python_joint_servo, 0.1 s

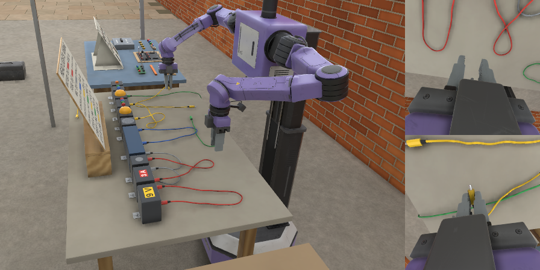R joints 51 91 103 112 -69 -73 -50, 383 -407 880, 0 18 -98, 100 -1 0, 11. L joints 106 92 59 129 -72 -94 68, 364 359 947, 0 0 -100, 3 -100 0, 30. Torso joints 821. Base. Camera 744 1380 1569, -27 -84 -47, -96 28 5
right.servo_j([0.883, 1.591, 1.804, 1.958, -1.203, -1.271, -0.879])
right.gripper.move(0.011)
left.servo_j([1.852, 1.610, 1.029, 2.250, -1.250, -1.646, 1.179])
left.gripper.move(0.030)
torso.move(0.821)
base.move(0.000, 0.000, 0.000)

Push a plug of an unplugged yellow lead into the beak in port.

right.servo_j([0.930, 1.506, 1.809, 1.812, -1.215, -1.263, -0.529])
right.gripper.move(0.000)
